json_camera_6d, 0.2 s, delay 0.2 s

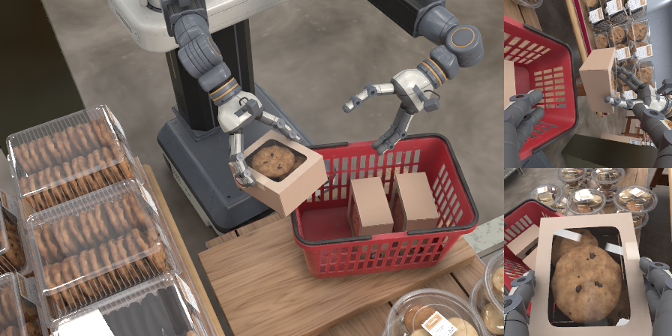R 39 -19 1170, 56 80 22, -71 60 -37, 119, tips 0 -70 147, 12 66 147, -12 67 148. L 229 -83 1174, -76 63 14, -59 -59 -55, 109, tips 0 64 145, 12 -62 147, -12 -62 147. Camera 1256, -7 -64 -77
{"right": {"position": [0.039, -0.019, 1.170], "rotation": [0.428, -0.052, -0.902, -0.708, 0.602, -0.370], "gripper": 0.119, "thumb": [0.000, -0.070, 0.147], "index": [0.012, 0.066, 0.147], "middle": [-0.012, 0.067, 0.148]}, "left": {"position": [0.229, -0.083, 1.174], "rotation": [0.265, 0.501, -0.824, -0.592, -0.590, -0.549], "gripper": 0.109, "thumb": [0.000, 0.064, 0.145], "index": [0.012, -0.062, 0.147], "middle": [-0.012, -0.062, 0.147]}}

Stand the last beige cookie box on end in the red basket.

{"right": {"position": [0.071, -0.053, 1.175], "rotation": [0.503, -0.266, -0.822, -0.465, 0.719, -0.517], "gripper": 0.105, "thumb": [0.000, -0.049, 0.151], "index": [0.012, 0.044, 0.150], "middle": [-0.012, 0.056, 0.151]}, "left": {"position": [0.225, -0.096, 1.163], "rotation": [0.270, 0.566, -0.779, -0.423, -0.658, -0.624], "gripper": 0.109, "thumb": [0.000, 0.064, 0.145], "index": [0.012, -0.063, 0.147], "middle": [-0.012, -0.062, 0.147]}}
